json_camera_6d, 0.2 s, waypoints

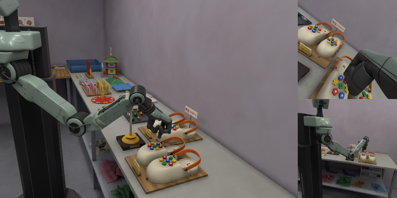R 50 181 1124, -3 94 33, 92 -10 39, 0, tips 28 54 97, 23 60 150, 8 52 90, -14 48 81. Base. Camera 667, 4 -94 -33
{"arm": {"position": [0.050, 0.181, 1.124], "rotation": [-0.399, -0.313, 0.862, 0.916, -0.102, 0.388], "gripper": 0.000, "thumb": [0.028, 0.054, 0.097], "index": [0.023, 0.060, 0.150], "middle": [0.008, 0.052, 0.090], "ring": [-0.014, 0.048, 0.081]}, "base": [0.000, 0.000, 0.000]}

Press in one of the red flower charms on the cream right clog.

{"arm": {"position": [0.039, 0.179, 1.123], "rotation": [-0.276, -0.324, 0.905, 0.961, -0.081, 0.264], "gripper": 0.000, "thumb": [0.027, 0.053, 0.096], "index": [0.023, 0.058, 0.150], "middle": [0.008, 0.052, 0.090], "ring": [-0.014, 0.049, 0.080]}, "base": [0.000, 0.000, 0.000]}
